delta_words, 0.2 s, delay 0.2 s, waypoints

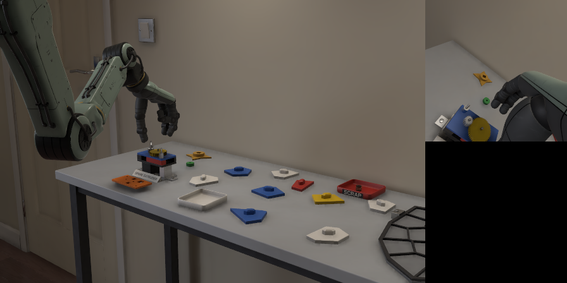R -166 368 1592, 2 100 3, 68 -4 73, 66, tips 19 13 149, 31 98 150, 8 99 149, -14 49 76. Camera 499, 0 24 97, 100 1 0

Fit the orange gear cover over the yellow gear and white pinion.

R left 42 up 6 near 62 cw 1 open 1t500499500i500500500m500500500r500500502
